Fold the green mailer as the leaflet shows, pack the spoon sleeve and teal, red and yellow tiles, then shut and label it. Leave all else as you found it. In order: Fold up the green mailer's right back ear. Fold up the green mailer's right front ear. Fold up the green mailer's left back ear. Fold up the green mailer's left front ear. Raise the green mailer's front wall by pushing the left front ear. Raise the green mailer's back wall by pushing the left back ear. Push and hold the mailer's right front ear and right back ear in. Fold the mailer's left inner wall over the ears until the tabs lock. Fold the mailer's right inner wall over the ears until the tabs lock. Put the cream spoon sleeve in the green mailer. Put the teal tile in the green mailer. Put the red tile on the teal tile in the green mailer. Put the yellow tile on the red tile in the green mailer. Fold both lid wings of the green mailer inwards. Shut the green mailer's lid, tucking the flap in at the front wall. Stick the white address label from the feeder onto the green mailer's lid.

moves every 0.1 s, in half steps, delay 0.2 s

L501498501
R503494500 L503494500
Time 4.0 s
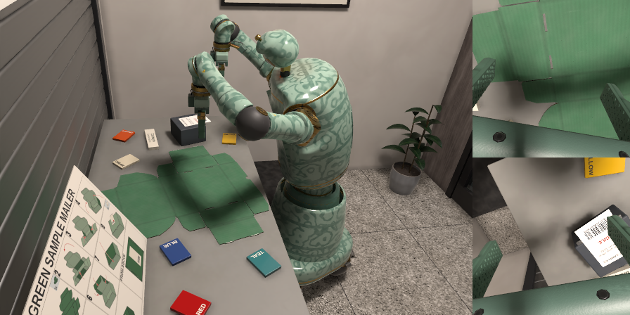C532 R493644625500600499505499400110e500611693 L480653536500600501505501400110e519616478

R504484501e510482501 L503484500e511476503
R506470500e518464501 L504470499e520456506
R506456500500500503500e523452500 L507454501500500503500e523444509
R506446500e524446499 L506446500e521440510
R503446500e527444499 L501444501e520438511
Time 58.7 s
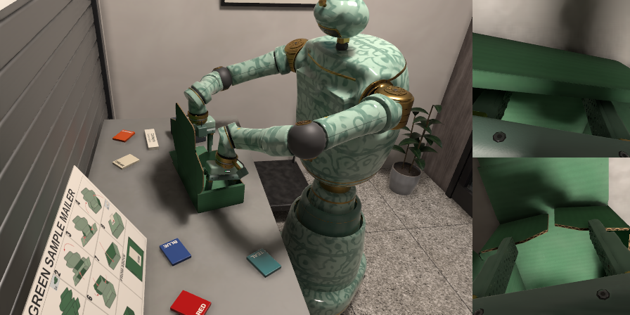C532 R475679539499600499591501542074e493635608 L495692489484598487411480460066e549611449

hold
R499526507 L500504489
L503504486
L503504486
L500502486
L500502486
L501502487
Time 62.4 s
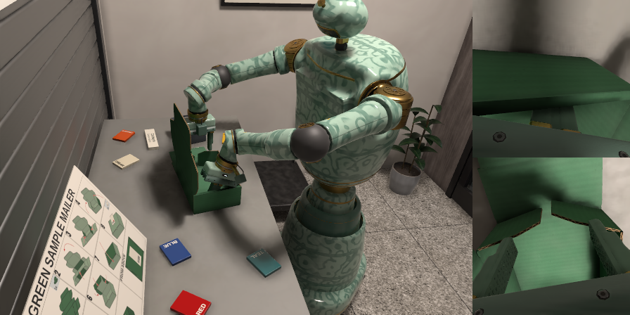C532 R475676539500600500591500542075e493633608 L488691483463591481414459469000e552611446

R491490514500542500500 L513502524518500479500
R489490517500550500500e499488513 L517506528521500473500
R489488517500552500500 L517504528521500470500
R490488518500554500500 L517504528520500469500
R487488518500554500500 L513506527519502470500
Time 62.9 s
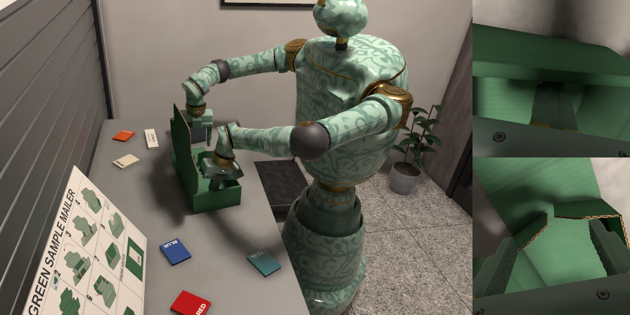C532 R473672542500600500599500511075e491628610 L490690489478597493409477464000e551610446

R489490517500552500500 L511506523514502475500
R490490516500546500500 L507502513509500486500
R493490513500538500500 L504500504
R496494507501522501500
L503500500500500500500
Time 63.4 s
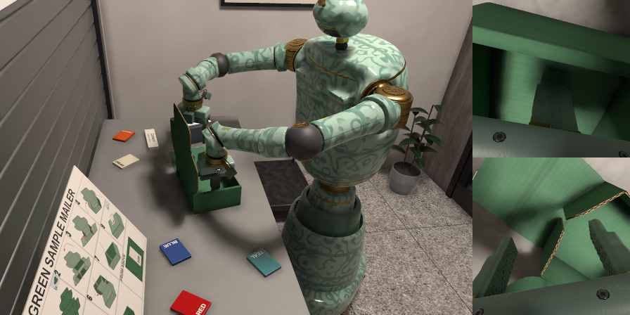C532 R471669546500600500594500466075e491623615 L493691494498600505407500463000e549613451

R501500501500500500500
L500500500
hold
L501500499500500500540
L504502493496500499540
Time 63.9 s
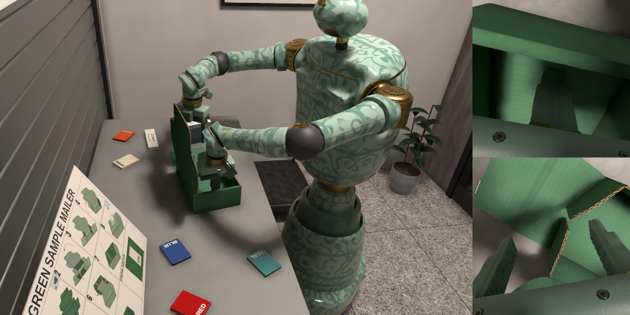C532 R470668547499600500592501460075e491622615 L493691494498600505407500463000e549613450

L506504486492500497540
L509504483489500497535
L509504483487500496500
L509504483489500494500
R501500501500504500500 L507504482490500496500
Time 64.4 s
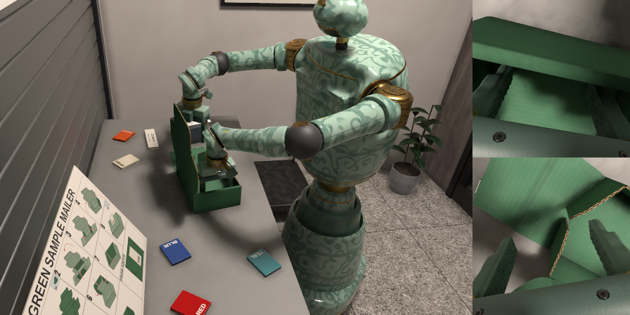C532 R470669547500600500592501460075e491622615 L494692491500600499407500463075e548612451

R503504508500522500500 L510504476
R504510518500544500500 L513500470
R501518530500560500500 L516500465
R497528540500564500500e510510538 L517498460
R487542552500562500500 L519500456499500499500
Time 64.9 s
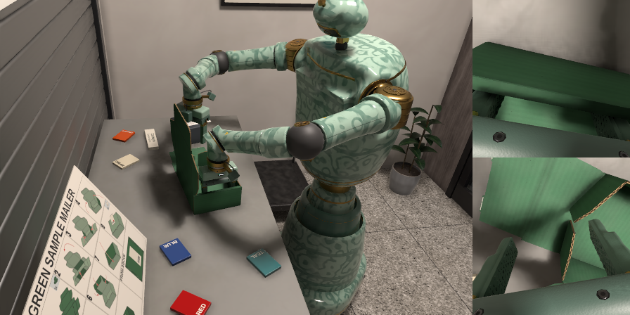C532 R471670550500600500581500442075e491621617 L497692485502600494407500463075e549612450

R480550559500556500500 L519500456e521490473
R479550558500548500500 L517500460
R481542549500540500500 L513498470501500501500
R490524530500524500500 L503496494506500503500
L493492518513500504500
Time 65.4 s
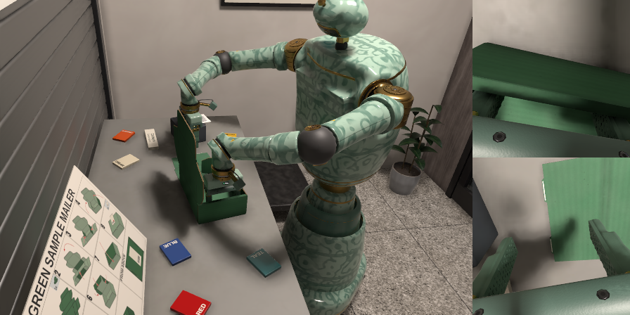C532 R467681563500600500543500410075e494625628 L501693475503600494407500464075e554610442

L489492534516500504500
L489492534514500506500
R500500500 L491494523510500504500
L497496508
hold
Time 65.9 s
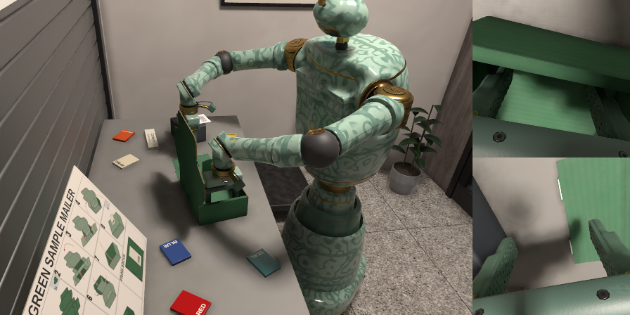C532 R466683566500600500536500407075e496626631 L499691480499600504407500464075e556611441

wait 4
L503498500
hold
hold
hold
R500512497500500500460 L497504500
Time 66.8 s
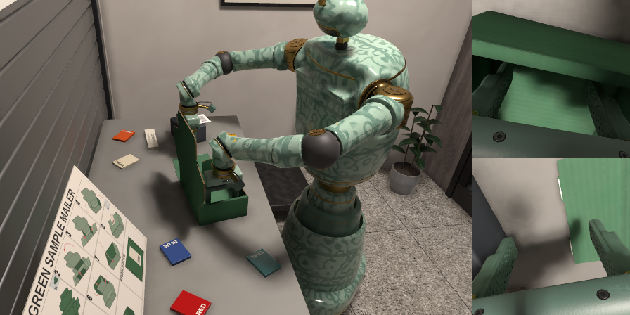C532 R466684566500600500537500407075e496626631 L499691480498600505407500464075e556612440

R499526496500500500460 L494508497
R499534496500502500460 L494510497
R497532497499502501461 L494510497
R501530496 L496514499
R501526496 L499518499500502500500
R501526496 L499522499
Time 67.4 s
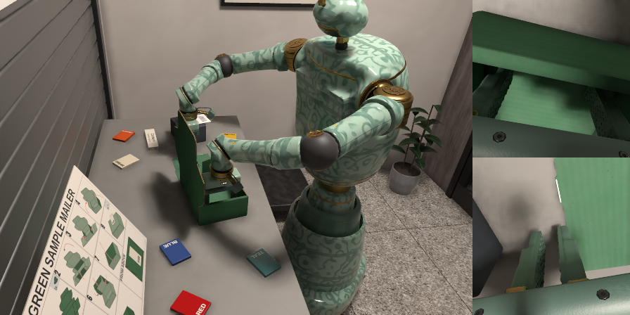C532 R465690565500600500536500407000e496629629 L498693479498600505407500464075e556613441

R501522496 L500522500
R506514486 L501520501
R507508479
R504502482
L501520501501500499500
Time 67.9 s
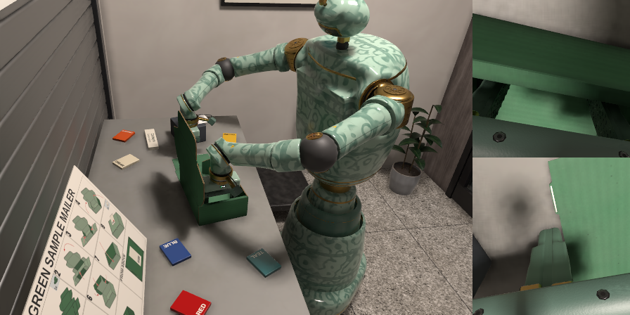C532 R466696563500600500536500407000e497632627 L497695479498600505407499465075e556615442

R504502487499500499500
hold
hold
R501498490
R501494493
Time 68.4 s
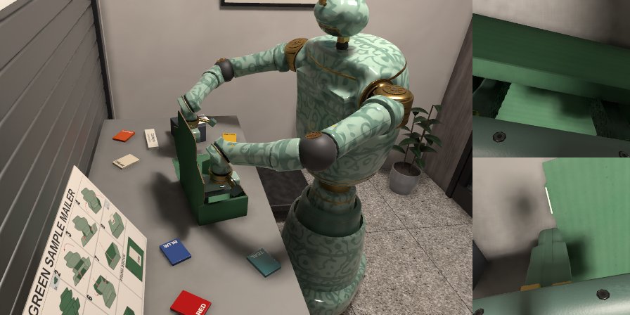C532 R466696563499600502535502406000e496632626 L497695479498600504407499464075e555615442

R501486493493500496500
R503476489489500494500
R506464483484500493500
R509456477482500493500
R510458470476500490500
R511468466472500489500
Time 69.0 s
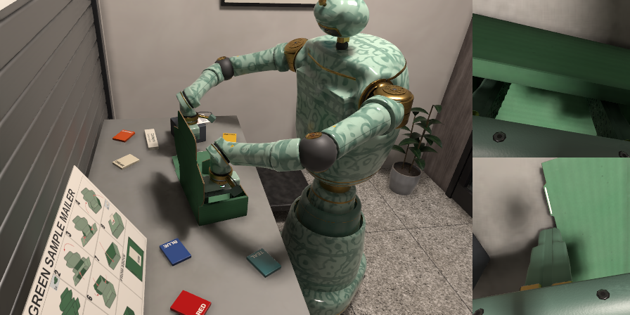C532 R466691562501600496535496407000e496631628 L497695479498600504407499464075e555615442

R516492456470500487500
R520518449472500489500
R524542445476498490500
R517548458482500493500
R513546468489500494500
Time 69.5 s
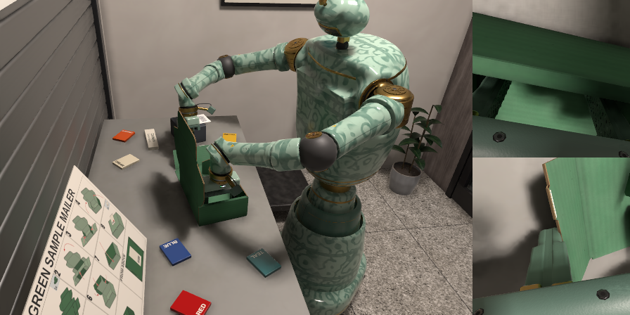C532 R469686555509596475534473410000e498632631 L497695479498600504407499464075e555615442

R510540470493500496500
R504514479
R506504483
hold
hold
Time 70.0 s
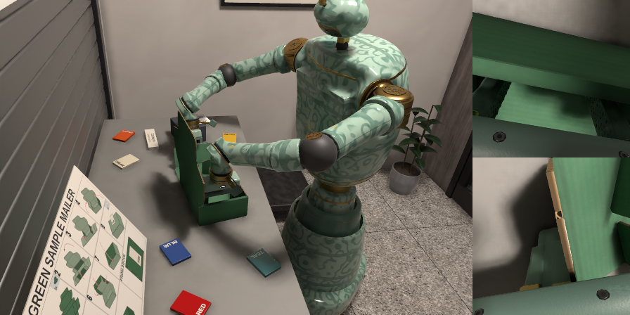C532 R472695547513593465533463413000e499638628 L497695479498600504407499464075e555615442

hold
R501502496
R501502493
hold
R501502493
hold
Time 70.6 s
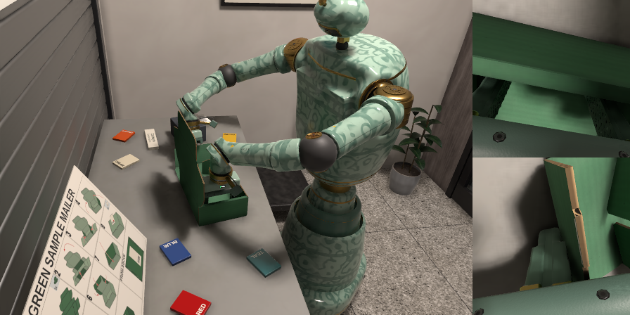C532 R472695546513593465533463413000e499639627 L497695479498600504407499464075e555615442

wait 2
R501496493
R503488492
R504476487
R504468484
R507460479499500499500
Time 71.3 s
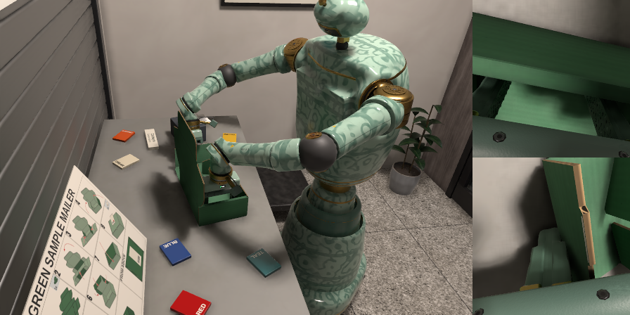C532 R472694545513593465533463413000e499638627 L497695479498600504407499464075e555615442

R509458475494498497500
R513458468486490500500
R516462459479480501500
R521466451472470503500
R524474442466464506500
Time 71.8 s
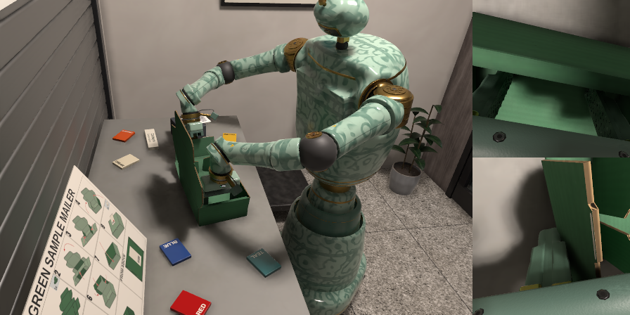C532 R473685543513592463535461415000e497635627 L497695479498600504407499464075e555615442

R529482438465464507500
R517488455467468510500
R510490479476476507500
R506490489486486503500
R501492493493494501500
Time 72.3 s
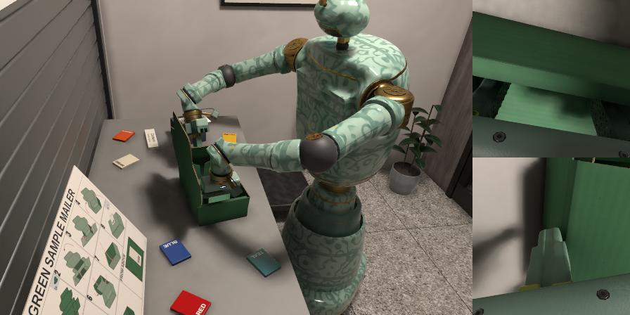C532 R478679532520582446559446440000e499639625 L497695479498600504407499464075e556615442

hold
R497498500500500500500
hold
hold
R499500499500500500540
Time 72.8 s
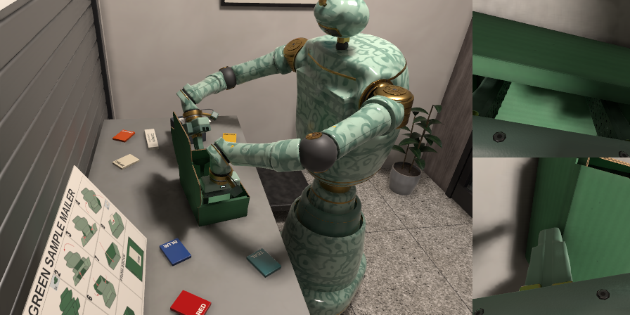C532 R478677530522579443564444447000e499640625 L497695479498600504407499464075e555615442

R499500499500500500540
R499502499500500500540
R499502499499500499527
hold
hold
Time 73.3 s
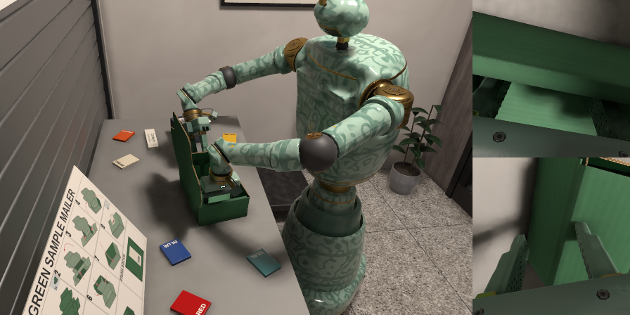C532 R478677530521579443564444447049e499640625 L497695479498600504407499464075e555615442

R500502497503500503500
R504504479511496514500
R512504458523494528500
R516506448530494538500
R513508451532496544500
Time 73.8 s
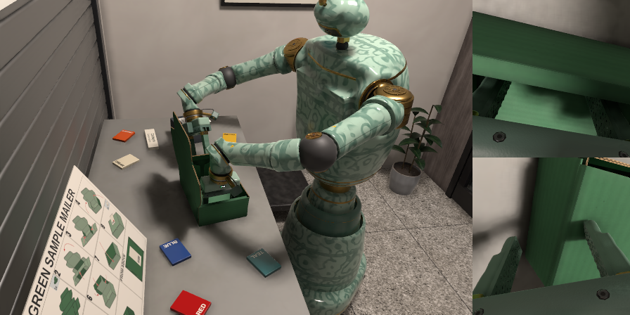C532 R479677529519581445566448446066e498640623 L497695479498600504407499464075e555615442

R503516469535494555500
R493518487538490567500
R487516499539486568500
R483510503539482562500e497490438
R482496507537476551500
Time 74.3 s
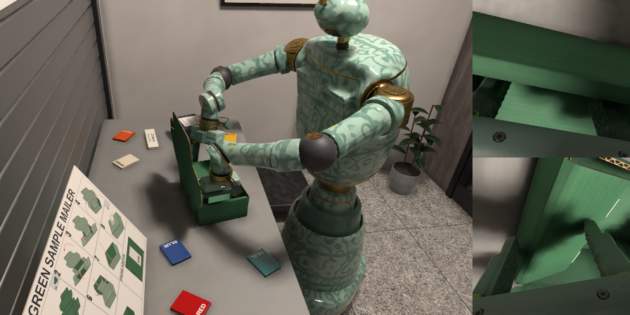C532 R481680520483594472582498442066e493634606 L497695479498600504407499464075e555615442

R483484506531466537500
R489484491534446523500
R494494475542424514500
R497506466547414507500
R500518466545418500500
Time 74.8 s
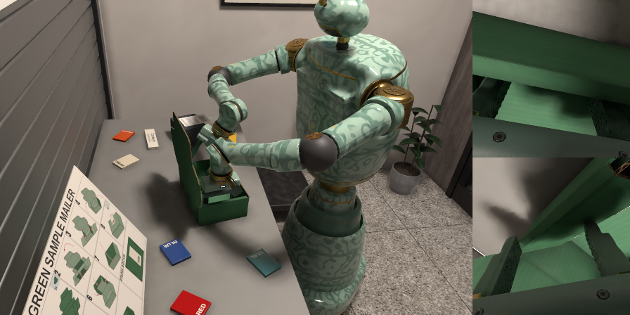C532 R478678520450586489585546474066e492630596 L497695479498600504407499464075e555615442

R504540476533446485500
R510556487521480470500
R513560496514498466500
R513552501511502469500
R507536507507502479500
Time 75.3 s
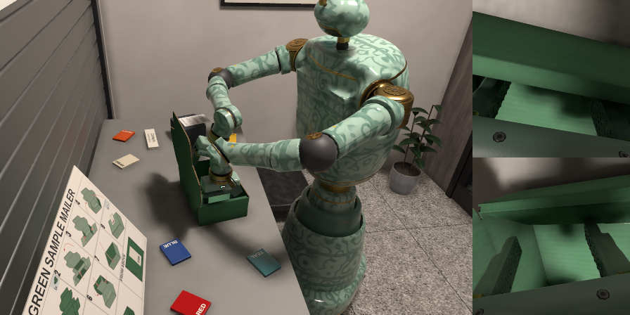C532 R479684513462592493586537536066e493630588 L497695479498600504407499464075e555615442

R501520513503502489500
R494508520
R491502525
R489500528
R489500525
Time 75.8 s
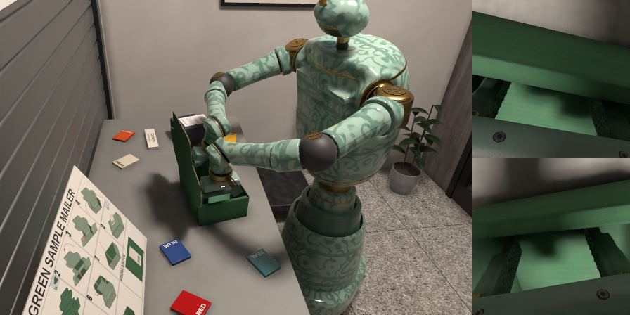C532 R480692515478598499591521536066e494633587 L497695479498600504407499464075e555615442

R490502516
hold
hold
hold
hold
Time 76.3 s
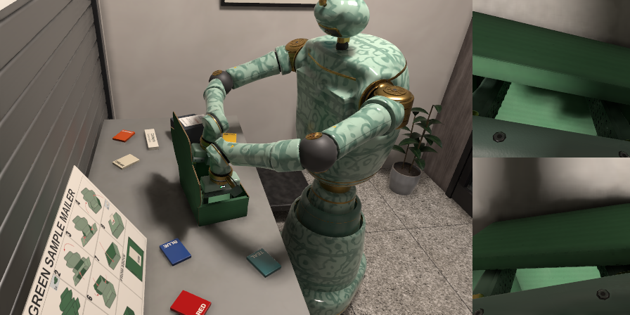C532 R479692519478598498591521536066e494633592 L497695479498600504407499464075e555615442

R496500504
hold
hold
hold
R487494501499498507460
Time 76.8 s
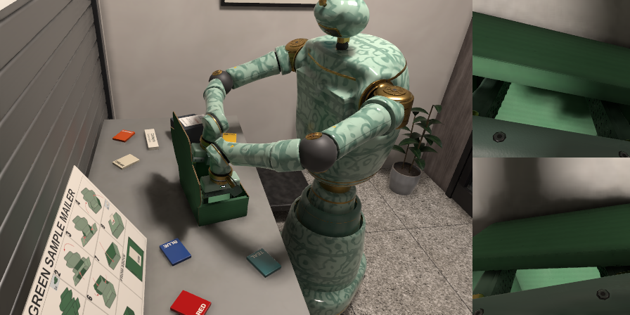C532 R479692520478598498591521536066e494633592 L497695479498600504407499464075e555615442

R479488501493498516460
R475482500489498523460
R475482497489498528473
R476490496491498525500
R479500496496500518500
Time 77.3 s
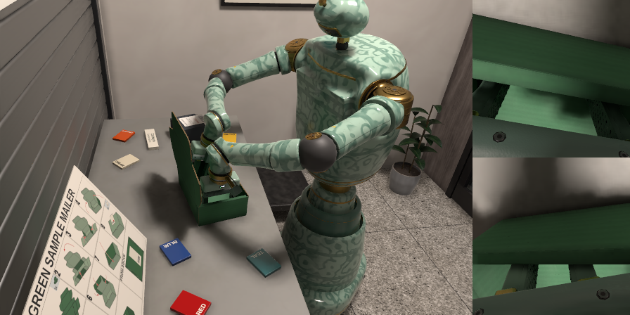C532 R476690519470595493588531535026e493633595 L497695479498600504407499464075e555615442

R484510499499500510500
R490514501
R494516503
R494516503
R494520503
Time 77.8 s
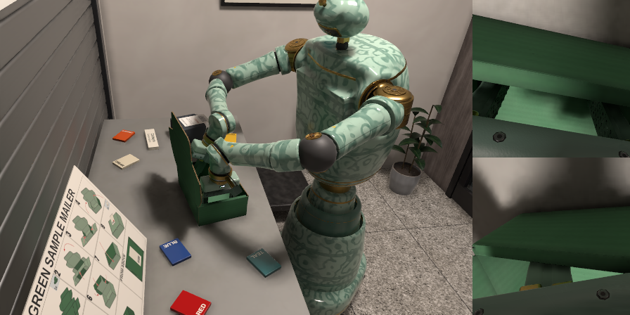C532 R473690518458590488583544535000e494634596 L497695479498600505407499464075e555615442

R494524503500502503500
R493526501
R493526501
R493524501
hold
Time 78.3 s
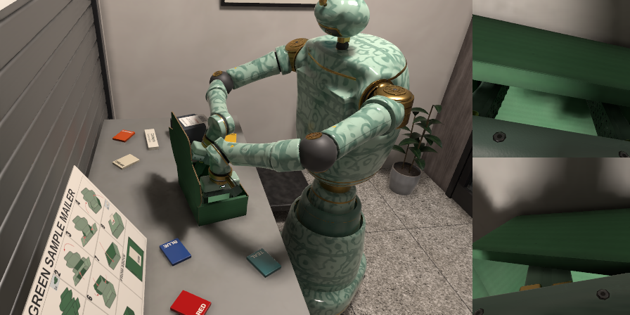C532 R473691518459591489584542535000e494635595 L497695479497600505407499464075e555615442

hold
hold
R492508497 L504506499
R494490494 L504492499
R499462493 L504462499
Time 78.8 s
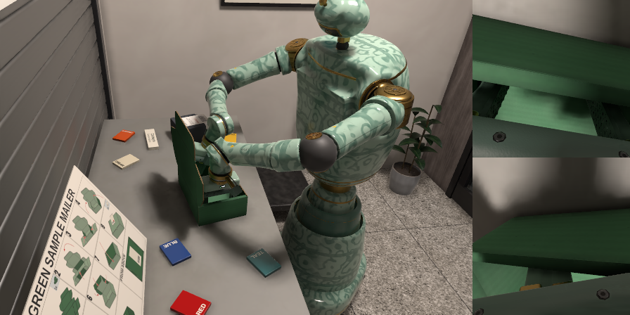C532 R473692518461592490585540535000e494635595 L497695479497600505407499464075e555616442

R507432493 L503432500
R524406499 L506408500
R537398506 L513404499e516434485
R558406519 L534414489503500500500
R578422533 L559432483503498500500
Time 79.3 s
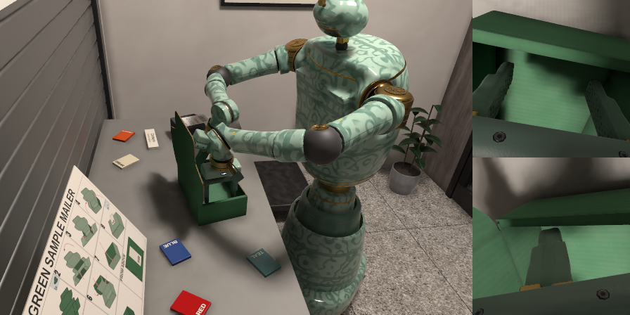C532 R476677517457590489583544534000e492629595 L498681479498600505407500464075e557608439

R580438539 L585450475504498501500
R571450534 L601464471507498501500
R542474520 L609472468507496501500
R516490507 L610472469507496501500
R503500503 L609472471507498501500
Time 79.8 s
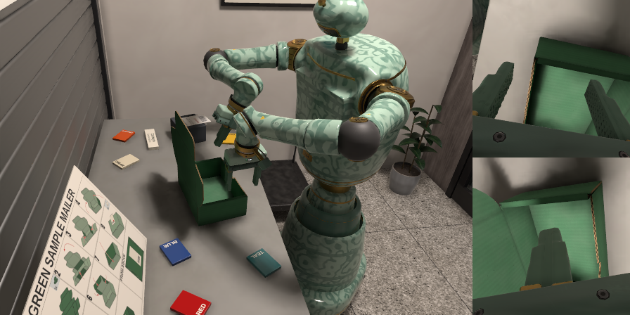C532 R494659524457589488583545534000e489614597 L516666473495599509407499463075e572597427

L606472471508498500500
L598476474507498499500
L582480478504498499500
L548488486501498499500
L518496496
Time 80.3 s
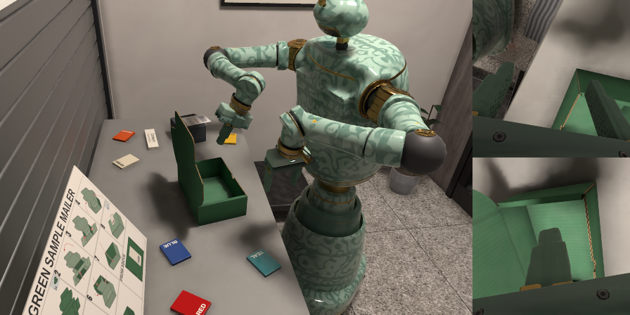C532 R494659525457590488583544534000e489612597 L543659466493599515408499460075e601597416

hold
hold
hold
B503502500
B508505500
